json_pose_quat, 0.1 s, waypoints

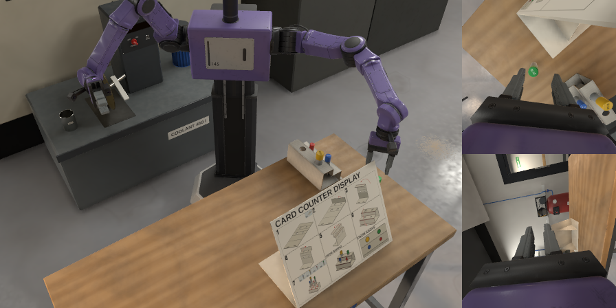R 554 -391 1220, 86 50 1, 1 -1 -100, 22. L 617 543 1052, 23 -6 -97, -21 -98 0, 54. Base. Camera 1693 151 2127, -72 -7 -69, -8 100 -2
{"right": {"position": [0.554, -0.391, 1.220], "rotation": [0.613, -0.613, 0.347, -0.358], "gripper": 0.022}, "left": {"position": [0.617, 0.543, 1.052], "rotation": [0.015, 0.987, -0.107, 0.120], "gripper": 0.054}, "base": [0.000, 0.000, 0.000]}

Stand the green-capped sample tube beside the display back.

{"right": {"rotation": [0.615, -0.613, 0.344, -0.356]}, "left": {"position": [0.623, 0.554, 1.042], "rotation": [0.004, 0.991, -0.061, 0.122]}}
